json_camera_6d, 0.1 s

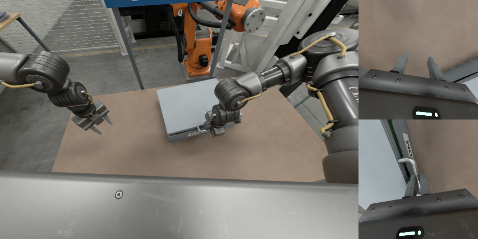R 152 51 629, -5 35 93, 27 90 -33, 10. L -340 34 556, 0 53 85, 56 -70 44, 50. Base. Head 2 58. Camera 1493, 0 -53 -85
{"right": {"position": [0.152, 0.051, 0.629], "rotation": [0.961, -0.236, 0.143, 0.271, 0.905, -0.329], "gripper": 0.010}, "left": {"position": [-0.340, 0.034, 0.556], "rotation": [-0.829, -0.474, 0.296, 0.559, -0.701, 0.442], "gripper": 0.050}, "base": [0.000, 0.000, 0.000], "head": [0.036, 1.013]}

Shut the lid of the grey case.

{"right": {"position": [0.147, 0.052, 0.629], "rotation": [0.963, -0.222, 0.150, 0.260, 0.907, -0.331], "gripper": 0.007}, "left": {"position": [-0.342, 0.034, 0.556], "rotation": [-0.829, -0.474, 0.297, 0.559, -0.702, 0.441], "gripper": 0.050}, "base": [0.000, 0.000, 0.000], "head": [0.038, 1.013]}
